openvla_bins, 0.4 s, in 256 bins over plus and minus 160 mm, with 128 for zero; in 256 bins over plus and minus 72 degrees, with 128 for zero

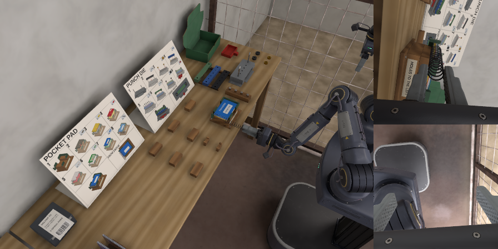R 791 -286 1341, 0 64 77, 50 -66 56, 110. L 288 21 1455, -86 -38 33, -9 -53 -84, 21. Base. Camera 1196, 0 -64 -77

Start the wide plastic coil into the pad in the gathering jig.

128 128 128 128 128 128 255 126 127 128 50 94 156 44 128 128 128
